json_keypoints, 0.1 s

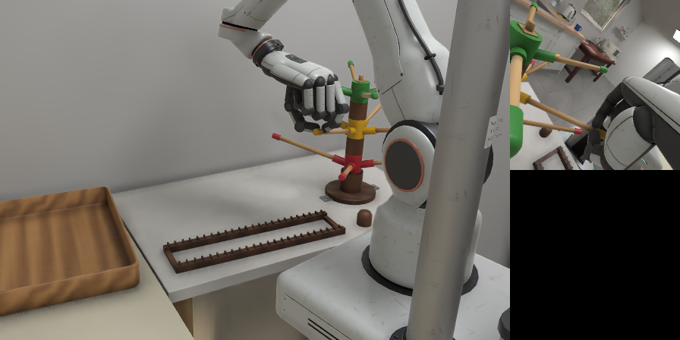R 435 -171 213, -31 -3 -95, -90 -30 30, 0, tips 24 53 155, 26 78 157, 9 63 90, -14 61 80, -31 59 73. Base. Camera -327 658 617, 70 -59 -40, -64 -77 2
{"arm": {"points": [472.3, -166.8, 326.8, 444.2, -167.5, 209.7, 426.1, -173.5, 215.8], "thumb": [24.4, 53.2, 154.8], "index": [26.0, 78.3, 157.0], "middle": [9.2, 63.5, 89.6], "ring": [-14.5, 61.0, 80.3], "little": [-31.0, 59.4, 72.6]}, "base": [0.0, 0.0, 0.000]}

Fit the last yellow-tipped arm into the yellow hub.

{"arm": {"points": [475.5, -177.1, 325.2, 447.6, -177.8, 208.0, 429.3, -183.8, 214.2], "thumb": [25.1, 57.3, 152.9], "index": [27.3, 74.3, 155.0], "middle": [9.2, 63.5, 89.7], "ring": [-14.7, 61.1, 80.4], "little": [-30.3, 59.4, 72.6]}, "base": [-0.1, 0.0, 0.000]}
